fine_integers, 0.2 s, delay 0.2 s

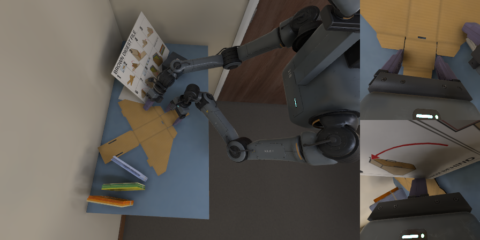R 721 -44 843, 56 51 -66, -46 -47 -75, 0. L 574 1 838, 47 28 -84, 53 -85 2, 83. Base. Camera 529 422 1828, 0 -38 -93, -100 -5 2
72123,-4394,84271,-21460,9054,-4407,0,57370,85,83846,-27678,-8029,-8317,8268,0,0,0

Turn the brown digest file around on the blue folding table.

73121,-6764,83788,-21376,9814,-4785,0,57877,2158,82982,-27108,-8004,-8026,7267,-4,13,5
